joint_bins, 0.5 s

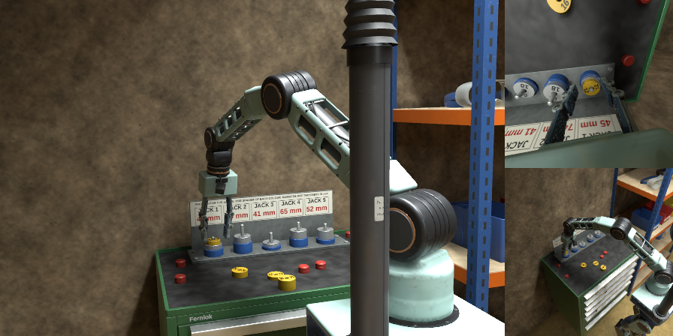R joints -27 47 -12 67 9 56 5, 665 231 80, 20 5 -98, -18 98 1, 54. Torso joints 422. Base. Camera -647 432 440, 96 -23 -13, -24 -97 -3

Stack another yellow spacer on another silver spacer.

121 64 127 241 121 78 119 100 128 128 128 128
